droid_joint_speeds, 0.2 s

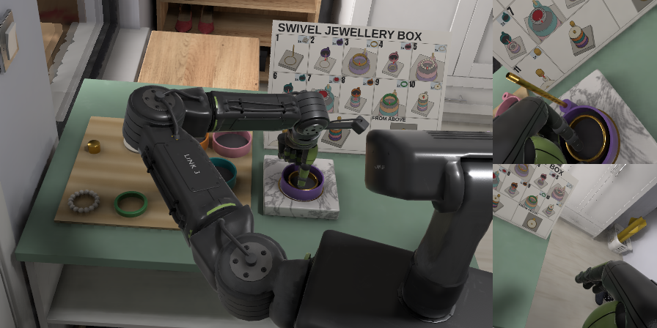R joints 125 45 -78 120 -86 100 -105, 382 -142 321, 0 0 -100, 100 0 0, 96, tips 15 -12 123, 21 106 124, 4 106 125, -13 107 122, -28 104 102. L joints 107 51 -111 107 73 -72 77, 502 235 74, -19 -6 -98, -94 -28 20, 7, tips 14 -29 125, 16 -57 126, 6 -44 65, -10 -42 58, -22 -41 52. Torso joints 321. Base. Camera -504 105 951, 74 19 -65, 30 -95 7

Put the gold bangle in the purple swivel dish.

[0.00, 0.00, 0.00, 0.00, 0.00, 0.00, 0.00, 0.00, 0.000, 0.000, 0.000, 0.000, 0.000, 0.000, 0.000, 0.000, 0.000, 0.000, 0.000, 0.000, 0.000, 0.000, 0.000, 0.11, 0.00, 0.09, -0.04, 0.15, -0.13, -0.11, 0.85, 0.000, -0.020, 0.002, 0.001, 0.005, 0.005, 0.000, -0.002, 0.005, 0.000, 0.001, 0.012, 0.002, 0.006, 0.016, 0.000, 0.000, 0.000, 0.00]
